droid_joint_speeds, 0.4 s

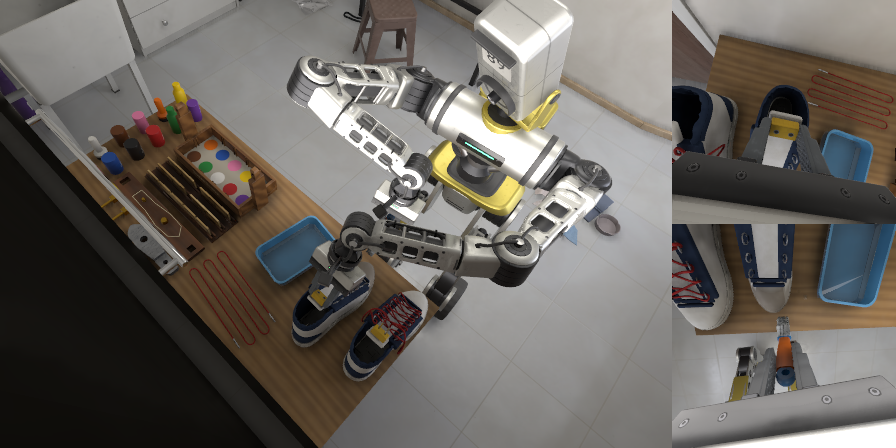R joints 116 29 -108 132 96 -77 93, 312 -88 947, 15 -6 -99, 11 -99 8, 21. L joints 98 -5 -98 63 77 -74 65, 564 -93 962, 45 -5 -89, -12 -99 0, 35. Torso joints 372. Base. Camera 820 93 1859, -41 -27 -87, -62 78 5

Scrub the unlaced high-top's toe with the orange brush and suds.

[-0.28, 0.71, 0.01, -0.16, 0.28, 0.51, -0.11, 1.00, 0.00, 0.00, 0.00, 0.00, 0.00, 0.00, 0.00, 1.00, -0.001, 0.000, 0.000, 0.000]
